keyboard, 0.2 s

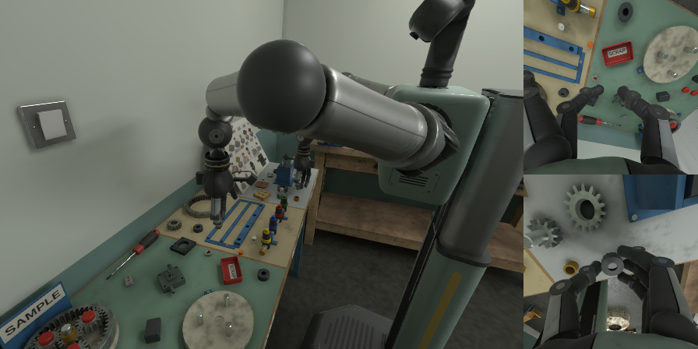R 191 512 1015, 0 100 1, 49 -1 87, 29, tips 0 -21 144, 23 18 145, 0 25 147, -23 17 145. L -99 381 544, 1 100 -1, -6 -1 -100, 20, tips 0 19 145, 23 -102 129, 0 -18 147, -23 -102 129. Base. Camera 553, 1 42 91, 100 -3 0

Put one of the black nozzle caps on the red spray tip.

R> a10 r29 s26 x15
